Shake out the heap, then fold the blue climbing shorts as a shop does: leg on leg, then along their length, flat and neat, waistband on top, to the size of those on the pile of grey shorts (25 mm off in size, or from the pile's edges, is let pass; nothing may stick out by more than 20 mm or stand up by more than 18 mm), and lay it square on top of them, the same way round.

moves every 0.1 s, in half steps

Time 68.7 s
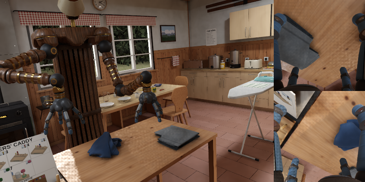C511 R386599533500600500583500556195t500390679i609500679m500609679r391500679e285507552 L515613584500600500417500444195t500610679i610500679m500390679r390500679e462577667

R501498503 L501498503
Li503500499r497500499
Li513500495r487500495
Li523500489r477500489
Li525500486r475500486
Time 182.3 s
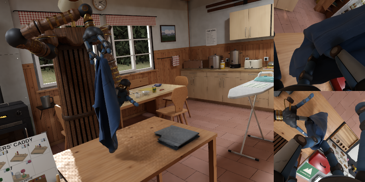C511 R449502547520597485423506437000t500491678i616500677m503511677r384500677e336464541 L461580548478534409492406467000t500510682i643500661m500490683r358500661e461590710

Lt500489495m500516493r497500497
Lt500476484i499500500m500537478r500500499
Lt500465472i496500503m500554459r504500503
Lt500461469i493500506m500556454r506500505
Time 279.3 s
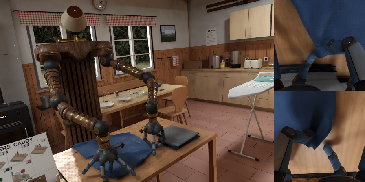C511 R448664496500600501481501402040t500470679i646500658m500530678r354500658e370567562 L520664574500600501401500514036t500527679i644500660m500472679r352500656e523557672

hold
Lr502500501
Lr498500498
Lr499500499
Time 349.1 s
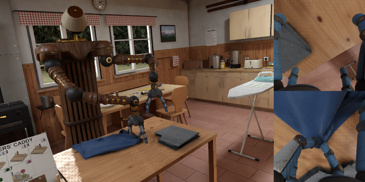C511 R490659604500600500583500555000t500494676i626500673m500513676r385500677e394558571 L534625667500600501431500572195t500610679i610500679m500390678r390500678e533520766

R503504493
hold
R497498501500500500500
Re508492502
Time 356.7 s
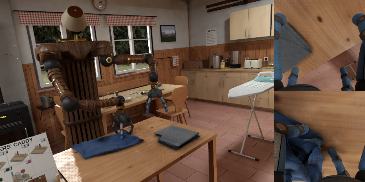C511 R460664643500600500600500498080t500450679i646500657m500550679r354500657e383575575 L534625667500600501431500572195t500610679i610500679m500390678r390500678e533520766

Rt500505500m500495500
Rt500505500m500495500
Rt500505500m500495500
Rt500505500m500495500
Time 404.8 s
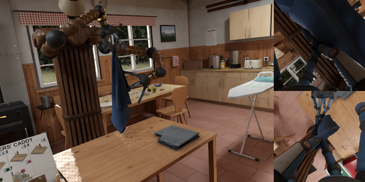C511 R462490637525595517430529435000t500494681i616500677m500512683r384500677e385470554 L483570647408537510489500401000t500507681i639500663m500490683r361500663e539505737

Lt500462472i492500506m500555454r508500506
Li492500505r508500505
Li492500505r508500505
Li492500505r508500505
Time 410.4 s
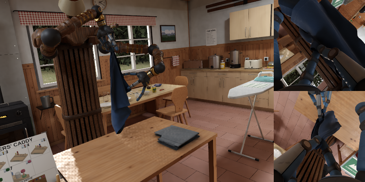C511 R457491633525596514412528462000t500494681i616500677m500512683r384500677e379467551 L483567634415549519478499402000t500506681i616500677m498489684r384500677e542498721

R479502488506528505500e479496492 L495488460496508489500
R478502485506528505500 L496488458497510488500
R476504484505530504500 L492488456497510488500
R476504484504530506500 L490486455496508489500
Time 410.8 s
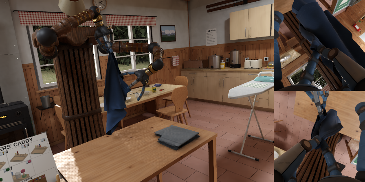C511 R453492630524596512405526484000t500494681i616500677m500512683r384500677e373466549 L483565625421557523471499404000t500505680i616500677m498489684r384500677e542494709

R476504484504528506500 L492486456496508489500
R476504486505528504500 L491486458497508488500
R474504485505530504500e470500488 L489488457497510488500
R475504484505530504500e469496490 L488488455496510489500
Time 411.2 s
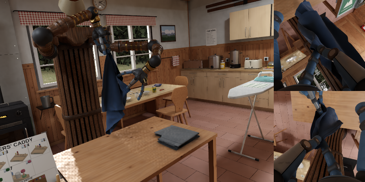C511 R449493626523597510403522507000t500494681i616500677m500512683r384500677e368465547 L482563615428564527464499407000t500505680i616500677m498489684r384500677e541489697

R475504484505528504500e469498490 L488486455496508489500
R475506484505530504500e468498489 L487486456493508488500
R473506483505532503500 L486486456488508488500
R471506482505532503500 L487486454488506488500
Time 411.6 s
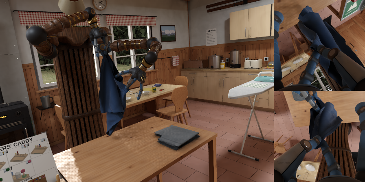C511 R444495621522597509407519531000t500494681i616500677m500512683r384500677e361463545 L480561605435571528458498409000t500505680i616500677m498489684r384500677e539485686

R469508481505530503500 L485486453488506488500
R469510481505530504500 L482486449485506489500
R468512478505532504500e458500491 L482488449485506489500
R468512478504532502500 L480488449486506487500e480476453
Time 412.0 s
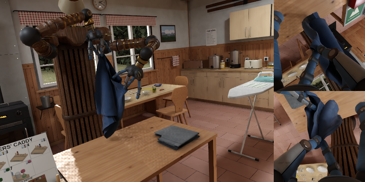C511 R438498617522597507416515553000t500494681i616500677m500512683r384500677e352463543 L478558593443579524453493412000t500505680i616500677m498489684r384500677e536481678

R468512478504532502500 L480486449486506487500
R466512477505532503500 L478484448485506489500
R466512477505532504500e454504489 L477486447485506489500
R466514477503532504500e453502491 L477488449488506488500
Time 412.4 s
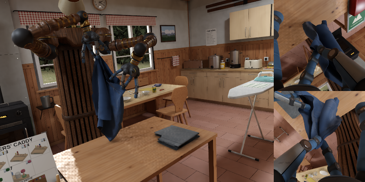C511 R431501611521598505432511573000t500494681i616500677m501512683r384500677e343464542 L474556581452586518448488415000t500504680i616500677m498488684r384500677e532476669

R466516477503530504500e452506493 L477486449486506487500
R466516477505530503500e451510497 L477488451485506489500
R466512477504532502500 L475486450485506489500
R466514477503532504500 L477486451485506489500
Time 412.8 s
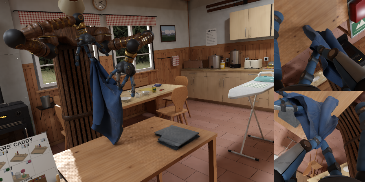C511 R424505605521598503452508587000t500494681i616500677m501512683r384500677e332464541 L470554569460591512443485419000t500504680i616500677m498488684r384500677e527471660

R467514480505532504500 L476484453485506489500
R468514478505532503500 L473486454485506489500
R468514478504530502500 L473486454486506487500
R468514478503528504500e451506501 L473486454487504490500
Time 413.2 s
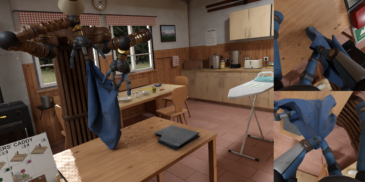C511 R417509600519598502474504597000t500494681i616500677m501512683r384500677e321466541 L465551558469595504437483424000t500504680i616500677m498488684r384500677e521468653

R466514477501524503500e452506504 L472486456488504492500
R466514477502522501500e451514506 L472484456487504494500
R466514477502522501500e450512507 L470484455486504493500
R466514477502522501500 L470486455486502491500
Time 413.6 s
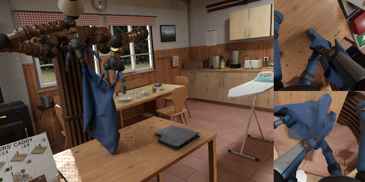C511 R410513594518598500492502600000t500494681i616500677m501512683r384500677e310468542 L458548547474597496434480428000t500504680i616500677m498488684r384500677e515466646

R466514477502522501500 L470486455488502492500e464490463
R467516476501522503500 L466484455487504494500
R467516476501522503500 L466484455486504493500
R466514477502522501500 L470484457486504493500
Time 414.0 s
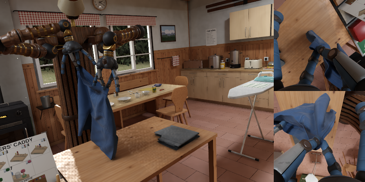C511 R402517587517598498509500600000t500494681i616500677m501512683r384500677e299471545 L451546535480597488431477431000t500504680i616500677m498488684r384500677e508463639

R466514477502522501500 L469484459488504492500
R466514477501522503500 L468484460488502492500e462492469
R468514478501522503500 L467484462487502494500e462492469
R470514479500522500500e457510517 L469484463486504493500e467496476
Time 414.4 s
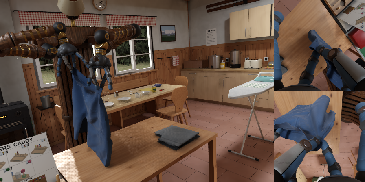C511 R394521581516599497526498597000t500494681i616500677m501512683r384500677e289474548 L444542525484597481428475435000t500504680i616500677m498488684r384500677e500461633

R470514479500522500500e456510519 L470486466486504493500e467496476
R472512480502522501500e463508518 L471484468487504494500
R474510481501522503500e467512513 L473486472488502492500
R474510481501518503500e469514514 L473486474489502495500
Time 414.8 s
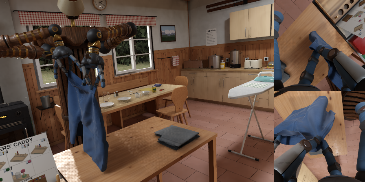C511 R388524576515599496542498591000t500494681i616500677m501512683r384500677e279476552 L438540517489595472425474439000t500504680i616500677m498488684r384500677e494459629

R475510484499512502500e466512515 L474486475491502496500
R475510484499510502500e468510516 L476486475490500498500
R475510484499508502500 L477486478490500498500
R477508483497508501500 L477486478491500496500
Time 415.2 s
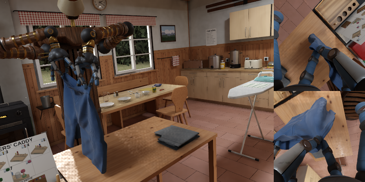C511 R382527571514599495549498587000t500494681i616500677m501512683r384500677e272478556 L432537510491594466424472442000t500504680i616500677m498488684r384500677e489458625

R479508483497510501500 L477484478491500496500
R478508485499510502500 L476486480490500498500
R478508485499510502500 L477486483490502498500
R478508485499508502500 L479486483491502496500
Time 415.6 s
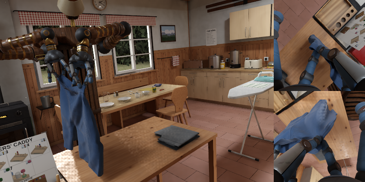C511 R377530566513599493556499583000t500494681i616500677m501512683r384500677e267480560 L427535504493592461423470444000t500504680i616500677m498488684r384500677e484458623

R478508485499508502500 L481486484493500497500
R480506486499510502500 L480488486492500498500e475498488
R482506487497510501500 L481488489490500498500
R489502495 L488490497
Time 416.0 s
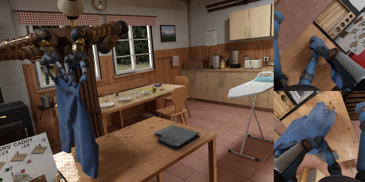C511 R372532562511599492561500579000t500494681i616500677m501512683r384500677e263482563 L422533500495589455422469446000t500504680i616500677m498488684r384500677e480456621

hold
Lt500466474
hold
L500498504
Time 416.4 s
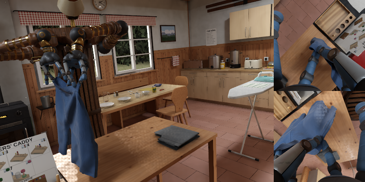C511 R372532562511599491561500579000t500494681i616500677m501512683r384500677e262482563 L422532500496589455422469446000t500503680i616500677m497488684r384500677e479456621

hold
R502498505 L499496506
R504496506 L501496507
R504496506e504496497
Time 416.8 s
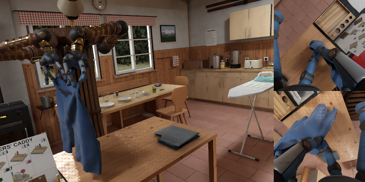C511 R372532562511599491562500579000t500494681i616500677m501512683r384500677e263482563 L422532500496589455422469446000t500503680i616500677m497488684r384500677e480456621

Re501498498 L504496506
R502498505
hold
hold
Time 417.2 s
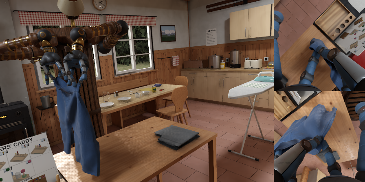C511 R372532562511599491561500579000t500494681i616500677m501512683r384500677e263482563 L422532500496589455422469446000t500503680i616500677m496488684r384500677e480455621

hold
hold
hold
hold
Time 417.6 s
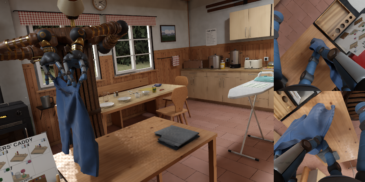C511 R372532562511599491561500579000t500494681i616500677m501512683r384500677e263482563 L422532500496589455422469446000t500503679i616500677m496488684r384500677e480455621

hold
hold
hold
hold
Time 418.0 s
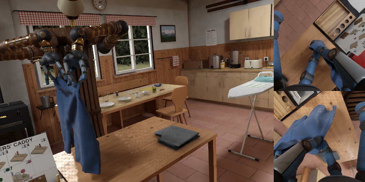C511 R372532562511599491561500579000t500494681i616500677m501512683r384500677e263482563 L422532500496589455422469446000t500503679i616500677m496488684r384500677e480455621

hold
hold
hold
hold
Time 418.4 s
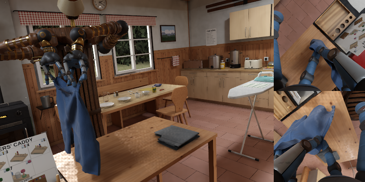C511 R372532562511599491561500579000t500494681i616500677m501512683r384500677e263482563 L422532500496589455422469446000t500503679i616500677m496488684r384500677e480455621

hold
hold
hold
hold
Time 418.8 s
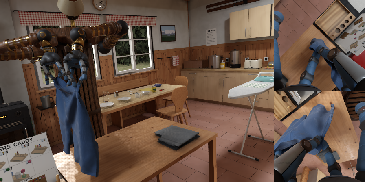C511 R372532562511599491561500579000t500494681i616500677m501512683r384500677e263482563 L422532500496589455422469446000t500503679i616500677m496488684r384500677e480455621

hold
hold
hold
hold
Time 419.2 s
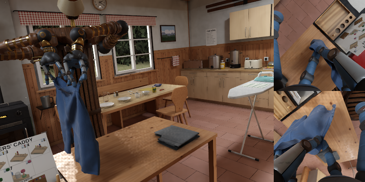C511 R372532562511599491561500579000t500494681i616500677m501512683r384500677e263482563 L422532500496589455422469446000t500503679i616500677m496488684r384500677e480455621

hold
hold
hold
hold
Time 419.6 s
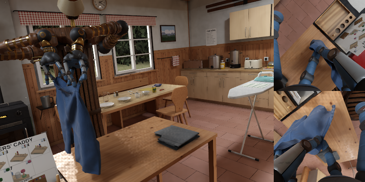C511 R372532562511599491561500579000t500494681i616500677m501512683r384500677e263482563 L422532500496589455422469446000t500503679i616500677m496488684r384500677e480455621

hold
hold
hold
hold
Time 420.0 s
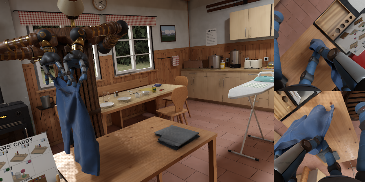C511 R372532562511599491561500579000t500494681i616500677m501512683r384500677e263482563 L422532500496589455422469446000t500503679i616500677m496488684r384500677e480455621

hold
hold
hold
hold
